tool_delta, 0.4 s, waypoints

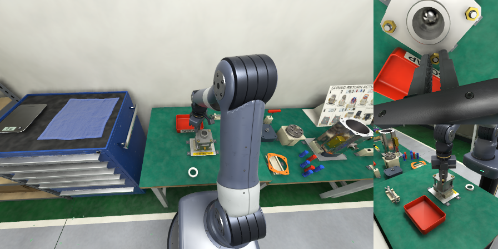R 61 610 478, 0 100 0, -55 0 -83, 13. Base. Head -3 50. Camera 753, 0 77 64, 100 0 0

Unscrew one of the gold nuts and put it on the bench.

R500500500500500410497 B500500500 E500500
